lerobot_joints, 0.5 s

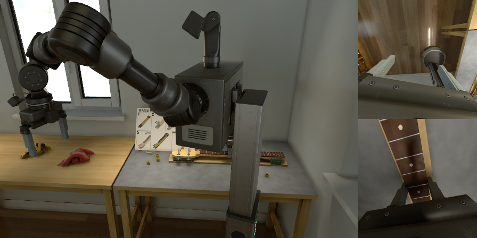R joints 29 82 -126 117 9 -34 73, 58 -483 853, 0 1 -100, -29 96 1, 48. L joints -17 133 18 111 -69 36 132, 418 476 1332, 0 0 -100, 0 -100 0, 110. Torso joints 925. Base. Camera -229 969 1692, 37 -85 -38, -92 -39 -2
{"right_j1.pos": 28.5, "right_j2.pos": 81.9, "right_j3.pos": -126.0, "right_j4.pos": 117.4, "right_j5.pos": 9.0, "right_j6.pos": -33.9, "right_j7.pos": 73.1, "right_grip.pos": 44, "left_j1.pos": -17.4, "left_j2.pos": 132.7, "left_j3.pos": 18.5, "left_j4.pos": 111.2, "left_j5.pos": -69.0, "left_j6.pos": 35.5, "left_j7.pos": 131.7, "left_grip.pos": 100, "t1.pos": 925.2, "forward.pos": 0.0, "left.pos": 0.0, "turn_left.pos": 0.0}

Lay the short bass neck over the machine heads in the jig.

{"right_j1.pos": 28.5, "right_j2.pos": 81.8, "right_j3.pos": -126.0, "right_j4.pos": 117.3, "right_j5.pos": 9.0, "right_j6.pos": -33.9, "right_j7.pos": 73.1, "right_grip.pos": 62, "left_j1.pos": -17.4, "left_j2.pos": 132.7, "left_j3.pos": 18.5, "left_j4.pos": 111.2, "left_j5.pos": -69.1, "left_j6.pos": 35.5, "left_j7.pos": 131.7, "left_grip.pos": 100, "t1.pos": 925.2, "forward.pos": -0.2, "left.pos": 0.0, "turn_left.pos": 0.0}
